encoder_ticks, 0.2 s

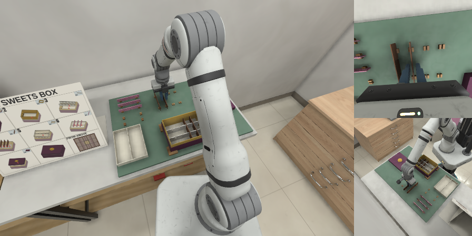R joints -20 38 96 1 46 3, 593 199 40, 0 1 -100, 30 -95 -1, 15. Torso joints 449. Camera -3 147 651, 59 -2 -80, -3 -100 0
1816,2479,3140,2054,2572,2078,15,449

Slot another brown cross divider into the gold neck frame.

1814,2479,3138,2047,2576,2086,0,449
